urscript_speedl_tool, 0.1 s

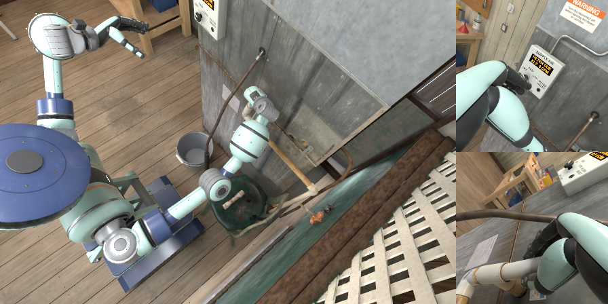R 172 877 611, 24 89 39, -55 -20 81, 18, tips 13 29 124, 22 62 125, 7 63 125, -10 43 56. L -221 576 607, 86 51 3, 3 1 -100, 96, tips 15 12 123, 21 -106 124, 4 -106 125, -13 -107 122. Camera 1973, 7 92 39, 100 -7 0

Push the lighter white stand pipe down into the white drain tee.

speedl(in_tool([0.007, -0.008, 0.024, 0.00, 0.00, 0.00]), a=5) # right
rq_move(247) # right
set_thumb([0.000, 0.000, 0.000]) # right
set_index([0.000, 0.000, 0.000]) # right
set_middle([0.000, 0.000, 0.000]) # right
set_ring([0.000, 0.000, 0.000]) # right
speedl(in_tool([0.000, 0.000, 0.000, 0.00, 0.00, 0.00]), a=5) # left
rq_move(0) # left
set_thumb([0.000, 0.000, 0.000]) # left
set_index([0.000, 0.000, 0.000]) # left
set_middle([0.000, 0.000, 0.000]) # left
set_ring([0.000, 0.000, 0.000]) # left
